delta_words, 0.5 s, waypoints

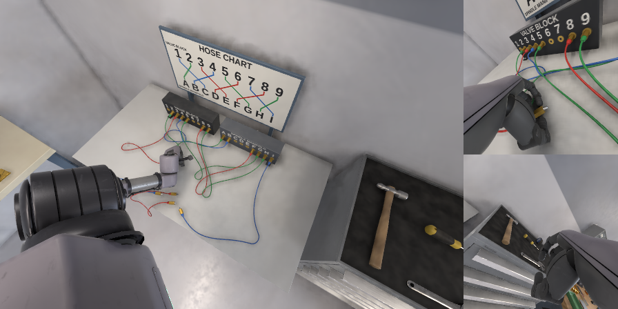R 371 600 -205, 49 86 11, 64 -45 62, 12, tips 16 27 109, 23 66 110, 5 44 74, -11 40 66, -27 37 59. L -257 899 448, 11 99 5, 38 0 -92, 12, tips 16 -28 108, 23 -66 109, 5 -43 74, -11 -40 66, -27 -38 59. Base. Head 59 62. Camera 896, 0 88 47, 100 0 0

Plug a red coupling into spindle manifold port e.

R right 0 open 1t500500500i501500500r500500500l500500499 L left 23 near 7 close 1t500500500i501500500m500500500r500500500l500500500 B500500500 E499500
